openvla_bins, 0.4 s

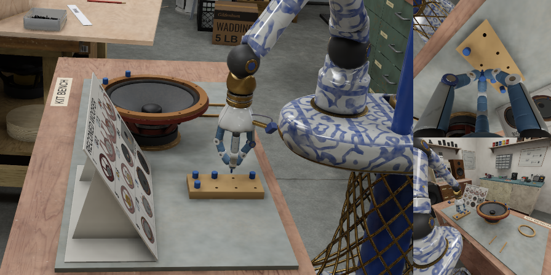R 62 56 1557, -8 90 43, -89 13 -44, 9, tips 0 -12 146, 11 6 146, -11 6 146. Base. Camera 796, 7 -90 -43

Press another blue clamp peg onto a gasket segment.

82 75 125 128 128 128 0 128 130 127 126 127 126 130 126 125 128 128 128
